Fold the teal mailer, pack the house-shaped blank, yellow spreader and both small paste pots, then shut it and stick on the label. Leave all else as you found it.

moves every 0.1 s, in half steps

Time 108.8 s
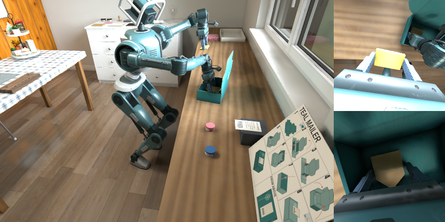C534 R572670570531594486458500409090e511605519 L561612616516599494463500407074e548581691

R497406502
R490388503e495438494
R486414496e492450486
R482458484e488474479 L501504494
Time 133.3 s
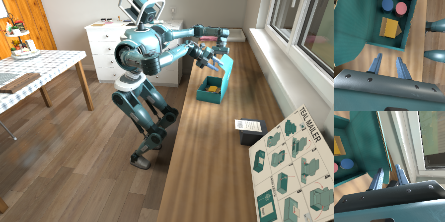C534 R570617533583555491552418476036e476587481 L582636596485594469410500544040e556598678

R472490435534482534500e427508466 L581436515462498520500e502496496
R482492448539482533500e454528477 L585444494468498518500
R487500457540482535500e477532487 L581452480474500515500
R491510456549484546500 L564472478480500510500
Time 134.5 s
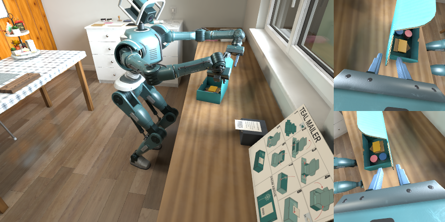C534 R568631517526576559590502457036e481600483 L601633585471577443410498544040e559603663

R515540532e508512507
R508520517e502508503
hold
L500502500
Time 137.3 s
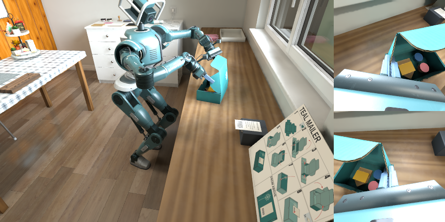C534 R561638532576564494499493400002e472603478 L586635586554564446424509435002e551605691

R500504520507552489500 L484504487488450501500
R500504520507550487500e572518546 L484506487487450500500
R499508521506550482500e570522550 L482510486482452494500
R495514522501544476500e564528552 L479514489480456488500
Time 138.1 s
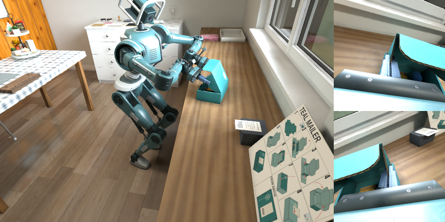C534 R558644539583533456452504412002e491614492 L579641584588532464463496407002e554619675

R486528508481498469500 L484528505488504469500
R494514505490498487500 L491514502496504485500
hold
hold
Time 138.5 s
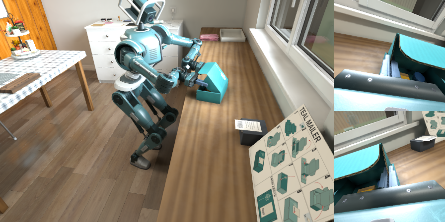C534 R556647540588517455454505412002e492618494 L577644585591517462462496408002e552624677

R503502500498500501516
hold
hold
hold
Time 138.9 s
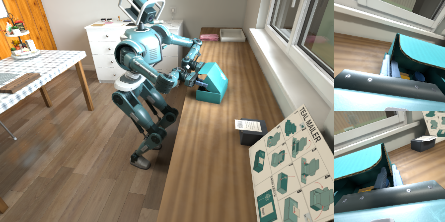C534 R556647540588517455454504411018e492618494 L577644585590517461461497408002e552624677

R499502498
R483498508
R464494518 L500500500500500500500
R453492524
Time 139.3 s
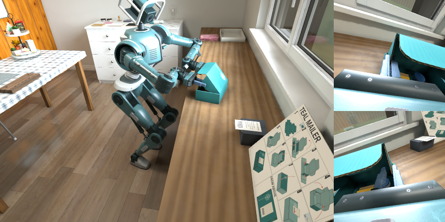C534 R552646542588517455454504411018e492619495 L577644585590518460460496408002e552624677

R452492523e509506511
R463494486497498500500e485488481
R480496439494494502500e444470442
R503492401494492518500e409440414
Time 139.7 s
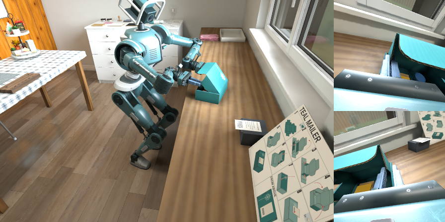C534 R545645539589517457456502410019e488617491 L576644585590518460460497408002e552624677

R519484386497494538500e393418416
R526474413501490553500e405422437
R523466449503484562500e432442465
R520458480505476568500
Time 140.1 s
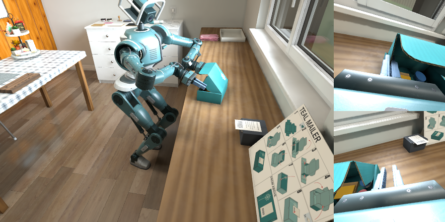C534 R549640521581546463465487407018e469603477 L577644585590518461461497408002e552623676

R514450502505466568500 L500500500
R509448518505454565500
R507444528505444565500
R506448536508438565500
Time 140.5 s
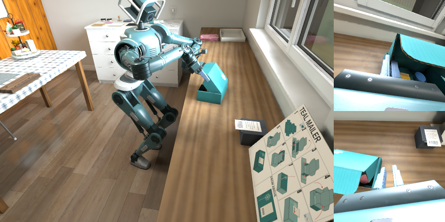C534 R552629523559579486502482402018e468589477 L577644585591518461461497408002e552623676

R507454548508434562500
R509462557507432558500
R509472567505428552500
R509478567506430546500
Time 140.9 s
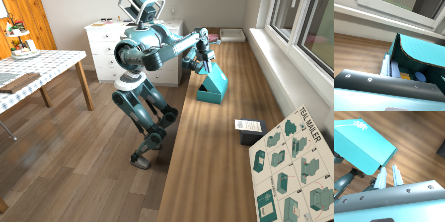C534 R554620534523597511552497415018e482582486 L577644585591518461461497408002e552623676

R506488543505454529500
R502496516501482512500
hold
hold
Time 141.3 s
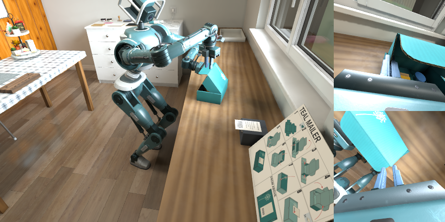C534 R555619540507598516568507427018e490581492 L577644585590518461461497408002e552623676

R526520520509480508540
R551536542518458519540
R562546553521448524540
R554542549520452522540
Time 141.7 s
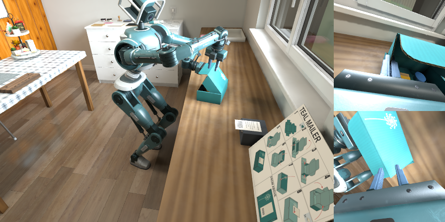C534 R564624546491596526582521446037e501586503 L577644585590518461461497408002e552623676

R523544538521468527540
R487548526519486531540
R471548515511498524540
R475544510505502509540
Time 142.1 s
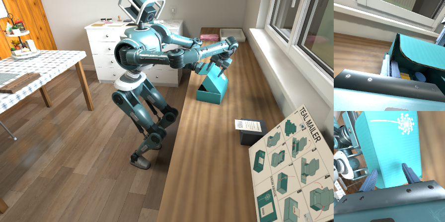C534 R564633552470589535582543463073e509594514 L577644585590517461461497408002e552623676

R483542508499500498537
R492540503497500492500e491512479
R498526501
hold
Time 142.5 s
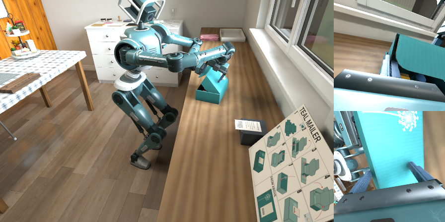C534 R562640553471589534583541462109e507597510 L577644585590518461461497408002e552623677

hold
hold
R505510496498500497472
R509514495496500495500
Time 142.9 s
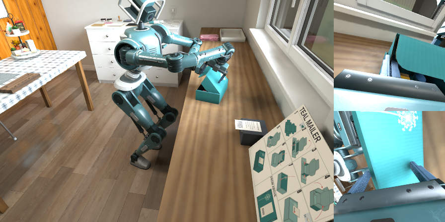C534 R562641553472590534583540462107e507597510 L577644585590518461461497408002e552623677

R512514493496500495500
R511512494498500494500
R508510497
R505512496
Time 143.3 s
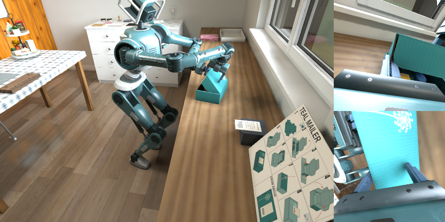C534 R564642552476592532585536462086e507597510 L577644585590518461461497408002e552623677

R503512498498502501500
R503512498
hold
R503512498500502500506 L499498498500500500516
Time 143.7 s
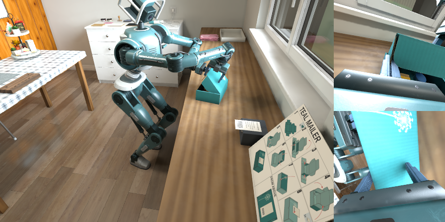C534 R564642552476592532585536462086e507597510 L577644585590518461461497408002e552623677

hold
hold
hold
L495498497
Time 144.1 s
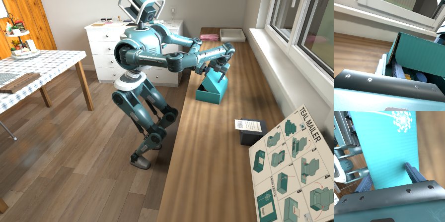C534 R564642552476591532585536462084e507597510 L577645585590518461461497408017e552623677

L477496500
L457494506497498500500
L446490512
L453490522500500500500e497506502
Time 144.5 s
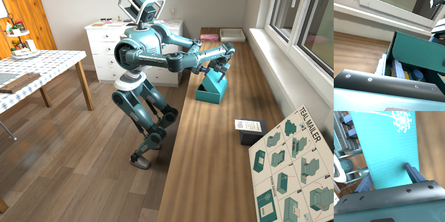C534 R564642552475591532585536462084e507597510 L570644587591517462462497407018e552625676

L495492542502504499500e492480547
R503514498499504498500 L541494559506506501500e482454590
R498520501494502489500 L573494560515508506500e475438601
R491526502488500481500 L583492547525508516500e479426580
